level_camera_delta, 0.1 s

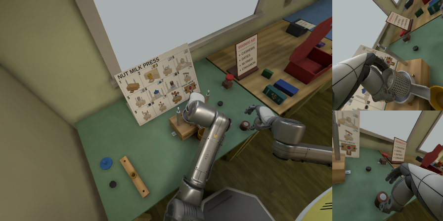R 355 711 407, -22 95 21, 21 -16 96, 68, tips 12 9 134, 26 93 135, 7 93 136, -11 43 71. L 82 649 444, -21 95 22, -25 16 -96, 61, tips 12 -8 134, 26 -86 135, 7 -86 135, -11 -46 61. Base. Camera 789, -6 83 56, 100 7 0

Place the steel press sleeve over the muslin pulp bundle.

R500500500500500500501t500500500i500500500r500500500 L500505500500500500485t501478498i499511499m500510498r500500500 B500500500
